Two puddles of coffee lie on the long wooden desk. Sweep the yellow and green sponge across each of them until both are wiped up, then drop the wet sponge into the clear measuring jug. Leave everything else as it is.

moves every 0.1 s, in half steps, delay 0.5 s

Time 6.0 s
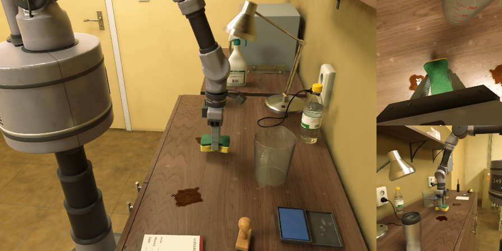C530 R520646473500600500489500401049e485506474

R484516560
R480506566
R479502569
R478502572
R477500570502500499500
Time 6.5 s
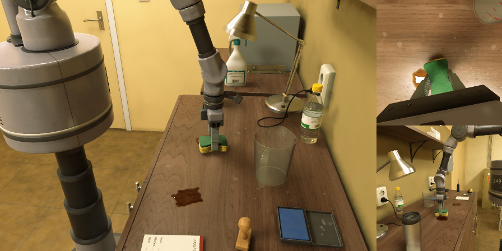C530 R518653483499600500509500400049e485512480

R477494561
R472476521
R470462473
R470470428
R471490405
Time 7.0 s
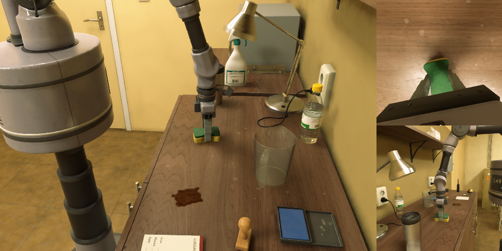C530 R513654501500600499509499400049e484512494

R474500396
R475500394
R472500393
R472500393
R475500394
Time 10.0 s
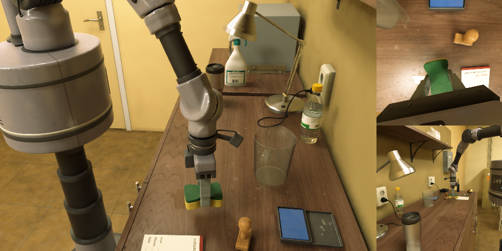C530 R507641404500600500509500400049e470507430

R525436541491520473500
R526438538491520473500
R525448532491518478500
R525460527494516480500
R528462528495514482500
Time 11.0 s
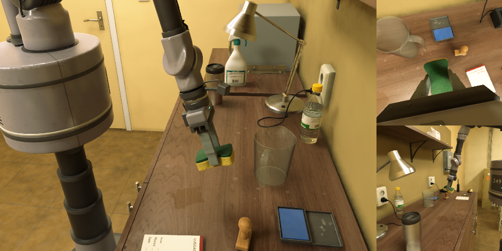C530 R517619418530594483481489403049e470482442

R557472532488520472500
R561478532488522472500
R565482530491522473500
R568486528490520471500
R570492527488520472500
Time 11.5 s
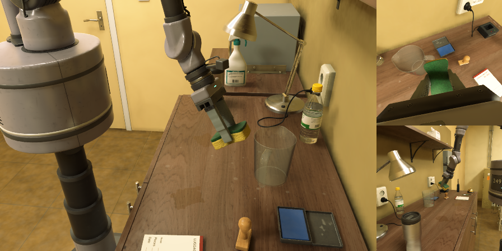C530 R529608427547583469460488409049e472476455

R572496526489520474500
R572498526489520474500
R558498522491516478500
R541500515494510483500
R522500507
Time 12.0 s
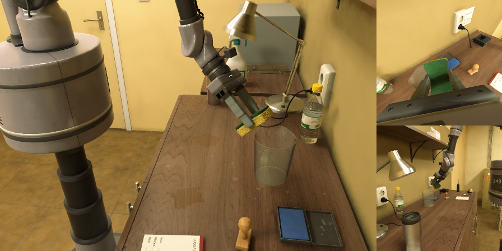C530 R546603435557566451440493420049e478482470

hold
R502500499500500500500
hold
R500500500
R500502500
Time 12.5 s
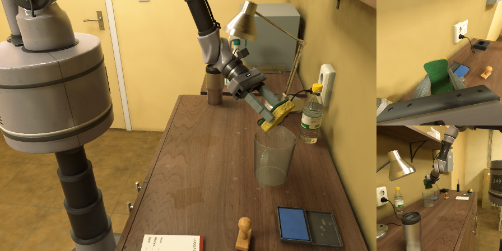C530 R561602441560550438428500430049e483497481

R500522500
R500542500
R502550499
R500548500499500498536
R498528501
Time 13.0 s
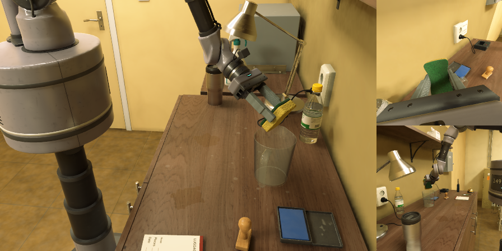C530 R562602441560550438428500430049e483498482

hold
hold
R500500500
hold
R498500501
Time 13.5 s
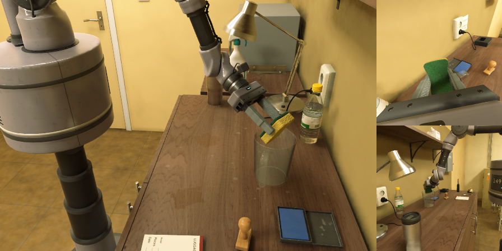C530 R562613441560550437428500431049e485507482

R491490509
R481478521
R469464532
R462454540
R459450543
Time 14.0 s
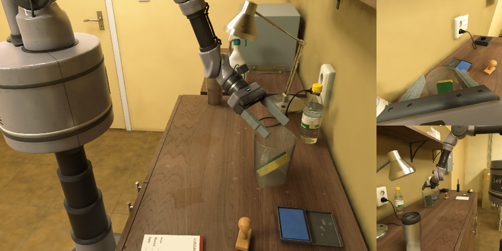C530 R562613441560550437428500431085e485508482

R459452543
R467462533
R478474523
R488486513
hold
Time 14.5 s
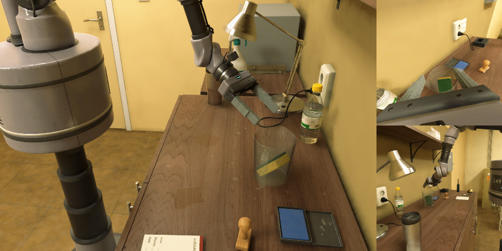C530 R554605449561550438428500430085e483499487

hold
hold
hold
hold
hold
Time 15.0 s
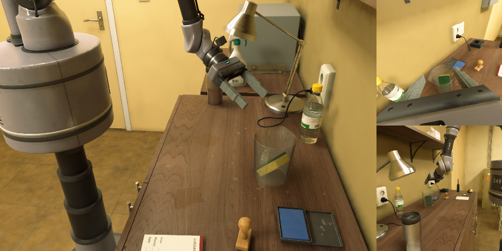C530 R548597456561550438428500430085e479489493

hold
hold
hold
hold
hold
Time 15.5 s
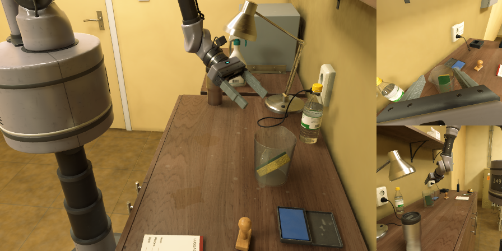C530 R548597455560550438428500431085e479489493

hold
hold
hold
hold
hold
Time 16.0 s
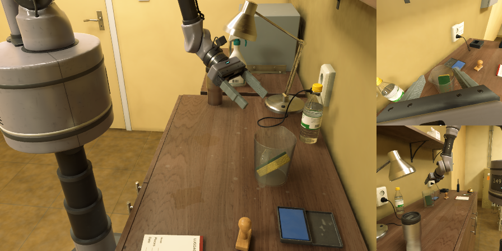C530 R548597455560550438428500431085e479489493

hold
hold
hold
hold
hold
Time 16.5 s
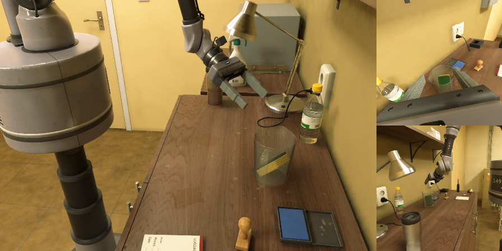C530 R548597455560550438428500431085e479489493

done
